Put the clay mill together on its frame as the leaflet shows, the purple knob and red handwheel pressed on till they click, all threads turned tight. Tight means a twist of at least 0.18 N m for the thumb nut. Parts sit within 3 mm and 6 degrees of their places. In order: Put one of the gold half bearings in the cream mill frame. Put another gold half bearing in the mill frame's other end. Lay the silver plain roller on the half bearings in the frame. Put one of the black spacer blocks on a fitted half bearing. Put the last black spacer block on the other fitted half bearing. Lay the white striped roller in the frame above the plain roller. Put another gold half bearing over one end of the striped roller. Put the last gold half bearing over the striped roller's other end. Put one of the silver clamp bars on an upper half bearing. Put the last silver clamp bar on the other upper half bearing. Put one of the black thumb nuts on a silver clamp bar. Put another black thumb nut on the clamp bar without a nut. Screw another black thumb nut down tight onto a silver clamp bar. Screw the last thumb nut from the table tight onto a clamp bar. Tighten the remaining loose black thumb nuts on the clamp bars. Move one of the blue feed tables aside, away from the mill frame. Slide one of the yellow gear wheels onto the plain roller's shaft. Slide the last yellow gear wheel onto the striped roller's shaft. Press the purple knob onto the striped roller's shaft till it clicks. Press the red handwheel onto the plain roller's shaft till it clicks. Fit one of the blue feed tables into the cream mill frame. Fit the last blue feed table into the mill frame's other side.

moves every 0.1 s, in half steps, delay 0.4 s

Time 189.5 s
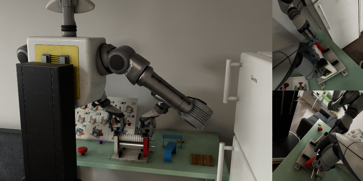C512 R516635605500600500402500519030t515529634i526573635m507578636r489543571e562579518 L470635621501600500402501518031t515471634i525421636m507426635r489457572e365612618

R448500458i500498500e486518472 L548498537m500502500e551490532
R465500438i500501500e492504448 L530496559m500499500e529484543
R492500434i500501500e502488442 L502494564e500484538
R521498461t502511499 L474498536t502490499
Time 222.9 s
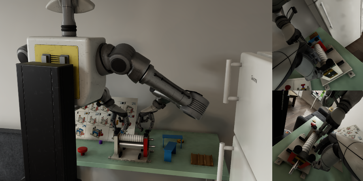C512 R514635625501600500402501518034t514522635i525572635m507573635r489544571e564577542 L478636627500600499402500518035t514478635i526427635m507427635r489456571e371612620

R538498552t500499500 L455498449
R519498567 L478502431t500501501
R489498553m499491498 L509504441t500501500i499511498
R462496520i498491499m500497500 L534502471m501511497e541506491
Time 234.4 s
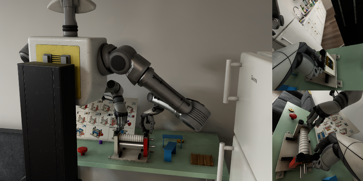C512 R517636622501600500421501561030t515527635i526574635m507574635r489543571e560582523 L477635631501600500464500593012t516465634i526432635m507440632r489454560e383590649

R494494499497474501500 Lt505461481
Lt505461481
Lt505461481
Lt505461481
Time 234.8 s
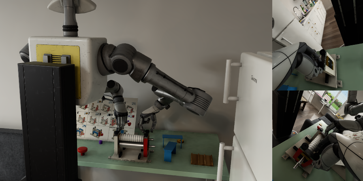C512 R517636623500600501400500496030t515527635i526574635m507574635r489543571e567572542 L477635631501600500464500593012t516464634i526431635m507440632r489454560e383590649

Lt505461481
R493496496 Lt505461481
Lt505461481
R493496496 Lt505461481
Lt505461481
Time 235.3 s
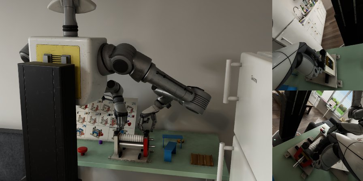C512 R517636622500600499400500490030t515527635i526574635m507574635r489543571e566572546 L477635631501600500464500593012t516465634i526431635m507440632r489454560e383591649

Lt505461481
R495496497 Lt505461481
Rt501505500i500497500m500497500 Lt505461481
Rt501508500i500494500m500493500 Lt505461481
Rt502510500i500491500m500490500 Lt505461481
Rt500500499i500493500m500495500 Lt505461481
Rt500499499i500495500m500500499 Lt505461481
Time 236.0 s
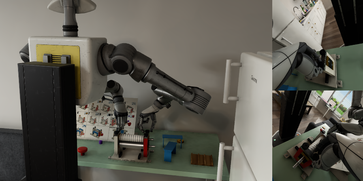C512 R517636622500600499400500490030t515528635i526574635m507574635r489543571e566572546 L477635631501600500464500593012t516465634i526432635m507440632r489454560e383591649

Rt502513497i499497499m499495498 Lt505461481
Rt504531490i498491496m499488495r500500497 Lt505461481
Rt504536486i497487494m499485493 Lt505461481
Rt504536485i497485494m499484492r500500497 Lt505461481
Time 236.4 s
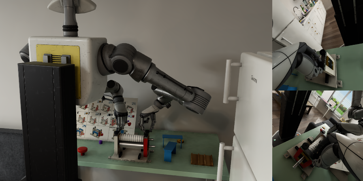C512 R517635622500600499400500490020t515530635i526566636m507567636r489543571e566572546 L477635631501600500464500593012t516465634i526431635m507440632r489454560e383591649

Rt505538483i497483493m499482491r500500497 Lt505461481
R492494498501508498500t505541480i497481492m499480490r500500497 Lt505461481
R492494498501524498500t505543479i496480492m500480490r500500497 Lt505461481
R493494496500536500500t505543479m501483492r500501497 Lt505461481
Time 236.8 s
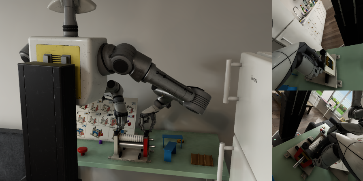C512 R517636622500600499400500490016t516534634i526565635m506566635r489543568e566572546 L477635631501600500464500593012t516465634i526432635m507440632r489454560e383591649

R491494495502538501500t505542479i495480491r500501497 Lt505461481
R491496495502538501500t505542479i495479491r500501497e494514465 Lt505461481
R491496495500538500500t505541480r500501498e491516466 Lt505461481
R490496497500540500500t504541480i496479491m502484492 Lt505461481
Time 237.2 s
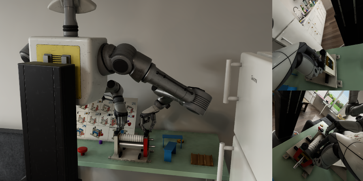C512 R517636623500600499400500502013t516535634i527565635m505563634r489544564e567572544 L477635631501600500464500593012t516465634i526431635m507440632r489454560e383591649

R492496498501540498500t504541480r499502499 Lt505461481
R491496495501538498500t504541480m501484492 Lt505461481
R491496495502538501500t504539481i495480492m499484492 Lt505461481
R491496495502538501500t503538482i495481492 Lt505461481
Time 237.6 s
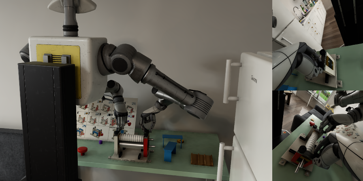C512 R517636622500600499406500534014t516535634i526566635m505563634r489545561e566575534 L477635631501600500464500593012t516465634i526432635m507440632r489454560e383590649

R491496495500538500500t503538483m499485493 Lt505461481
R491496495500540500500t503537483 Lt505461481
R491496495500540500500t503537484 Lt505461481
R489496494501538498500t503536484i495482493m499485493 Lt505461481
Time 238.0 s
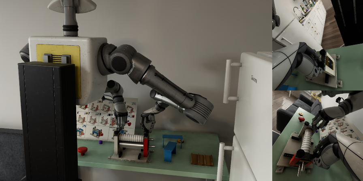C512 R517636623499600500417500556014t516535634i527565635m507564635r488547560e564577528 L477635631501600500464500593012t516465634i526432635m507440632r489454560e383590649

R490496497501538498500t503536484 Lt505461481
R490496497500540500500t503536484m499486493 Lt505461481
R490496497500540500500t503536484 Lt505461481
R490496497501530498500t503535484i495482492e461538488 Lt505461481
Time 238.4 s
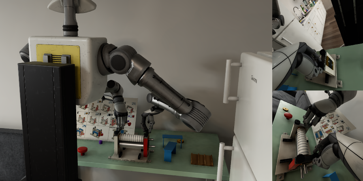C512 R517635622499600499436500577014t516535634i528565635m507564635r488547560e560582521 L477635631501600500464500593012t516465634i526432635m507440632r489454560e383590649

R490496497501514498500t503536484i495481492e479522498 Lt505461481
Rt503537483m500485493 Lt505461481
Rt503538482i495480491m500484492 Lt505461481
Rt503539482 Lt505461481
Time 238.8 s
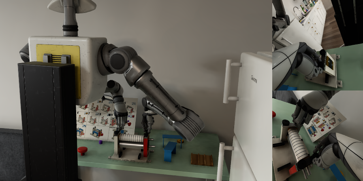C512 R517635622499600500460500592014t516535634i527566635m506564635r488547560e552590516 L477635631501600500464500593012t516465634i526432635m507440632r489454560e383590649

R495496497t503539482 Lt505461481
Rt503539482 Lt505461481
Rt503538482i495479491 Lt505461481
Rt503538482 Lt505461481
Rt501524491i497487495m499490496 Lt505461481
Rt500504499i500497499m500498499 Lt505461481
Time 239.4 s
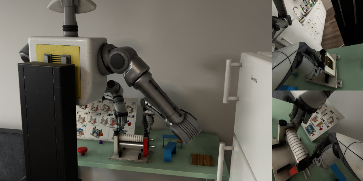C512 R517636622500600500463500593014t516535634i527566635m507565635r488547560e549593515 L477635631501600500464500593012t516465634i526432635m507440632r489454560e383590649

Rt500499500i501500500m500501500 Lt505461481
Ri500501500 Lt505461481
Rm501501500 Lt505461481
Rt500500499i499501500m501501500 Lt505461481
Rt500497500i500504500m501504500 Lt505461481
Rt499493500i499508500m500508500r500498504 Lt505461481
Rt499494500m499509500r500499505 Lt505461481
Rt500498500i499502500m499504500r501499506 Lt505461481
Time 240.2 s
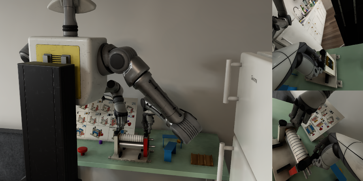C512 R517635622500600500463500593019t516532635i527569635m507567635r488547560e549593515 L477635631501600500464500593012t516465634i526432635m507440632r489454560e383590649

Ri499498500r501499506 Lt505461481
Rm500498500r500499505 Lt505461481
R495496497500494500500r500499504 Lt505461481
R492496498500480500500r500499502 Lt505461481
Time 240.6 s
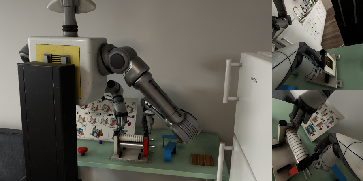C512 R517635622500600500463500593033t515526634i526576636m507576635r489545565e549593515 L477635631501600500464500593012t516465634i526432635m507440632r489454560e383590649

R492496498500458500500 Lt505461481
R492496498500428500500 Lt505461481
R496496500500408500500e576416577 Lt505461481
R498494499500402500500 Lt505461481
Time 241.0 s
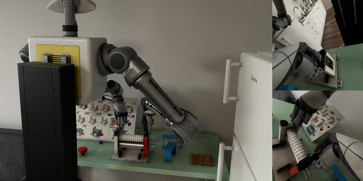C512 R517635622499600500460500592030t515527634i525574636m507574635r489544571e550592515 L477635631501600500464500593012t516465634i526432635m507440632r489454560e383590649

R494492499499400502500e534450598 Lt505461481
R494492499499396502500e513470607 Lt505461481
R492492498499408502500 Lt505461481
R494492499499448502500 Lt505461481
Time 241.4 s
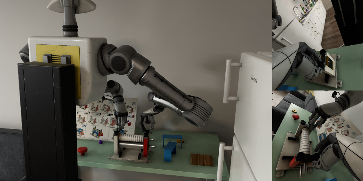C512 R517636622501600500413501549030t515527634i525574636m507574635r489543571e565576530 L477635631501600500464500593012t516465634i526431635m507440632r489454560e383591649

Lt505461481
Lt505461481
Lt505461481
Rt501503500i500497500m500498500 Lt505461481
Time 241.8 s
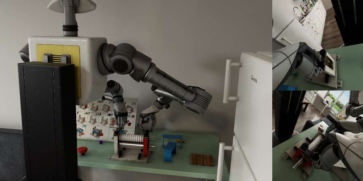C512 R517635622500600501400500493030t515527634i525574636m507574635r489543571e567571544 L477635631501600500464500593012t516464634i526431635m507440632r489454560e383590649

Rt501506500i500493500m500494500 Lt505461481
Rt501509500i500491500m500491500 Lt505461481
Ri500494500m500490500 Lt505461481
Rt500499500i500499500m500495500 Lt505461481
